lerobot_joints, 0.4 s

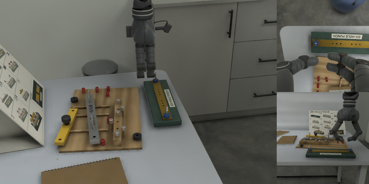R joints 110 23 -117 101 -68 15 57, 766 -62 69, -1 2 -100, -34 94 2, 20, tips 0 -22 159, 15 21 160, -15 20 160. Torso joints 453. Camera 504 907 553, 25 -84 -48, -96 -26 -3
{"j1.pos": 110.5, "j2.pos": 23.5, "j3.pos": -116.5, "j4.pos": 101.2, "j5.pos": -67.8, "j6.pos": 15.4, "j7.pos": 56.5, "grip.pos": 13, "thumb_x.pos": 0.0, "thumb_y.pos": -22.3, "thumb_z.pos": 158.5, "index_x.pos": 15.2, "index_y.pos": 20.8, "index_z.pos": 160.5, "middle_x.pos": -15.2, "middle_y.pos": 20.0, "middle_z.pos": 159.6, "t1.pos": 452.6}

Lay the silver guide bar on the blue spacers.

{"j1.pos": 110.5, "j2.pos": 23.5, "j3.pos": -116.5, "j4.pos": 101.3, "j5.pos": -67.8, "j6.pos": 15.4, "j7.pos": 56.6, "grip.pos": 66, "thumb_x.pos": 0.0, "thumb_y.pos": -76.5, "thumb_z.pos": 180.0, "index_x.pos": 15.2, "index_y.pos": 69.9, "index_z.pos": 180.7, "middle_x.pos": -15.2, "middle_y.pos": 69.7, "middle_z.pos": 180.6, "t1.pos": 452.6}
